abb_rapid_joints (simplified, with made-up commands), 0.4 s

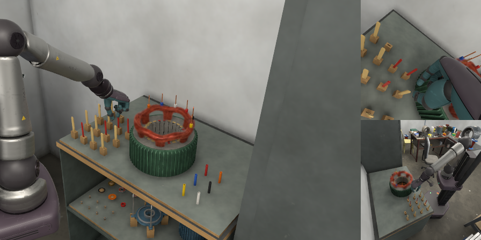R joints -70 16 -37 113 -2 19 18, 445 276 157, 0 -1 -100, 93 36 -1, 4, tips 15 33 124, 16 61 125, 6 44 74, -10 40 66, -21 39 59. Torso joints 638. Base. Camera 18 -918 951, 43 72 -54, 88 -47 7
MoveAbsJ [-70.3,16.0,-37.0,113.3,-2.2,18.5,18.3], v10, fine, tool0;
g_MoveTo 4.3;
Set_thumb [14.9,32.8,124.1];
Set_index [15.9,60.6,124.9];
Set_middle [6.2,43.5,74.3];
Set_ring [-10.1,40.0,65.8];
Set_little [-21.3,39.2,59.4];
Set_torso [637.8];
Set_base [0.0,0.0,0.0];

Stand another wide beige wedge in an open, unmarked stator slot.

MoveAbsJ [-60.8,16.8,-28.0,115.0,3.8,13.7,7.9], v100, fine, tool0;
g_MoveTo 4.5;
Set_thumb [15.0,32.6,124.1];
Set_index [15.8,61.0,124.9];
Set_middle [6.2,43.5,74.1];
Set_ring [-10.1,40.1,65.6];
Set_little [-21.0,39.2,59.4];
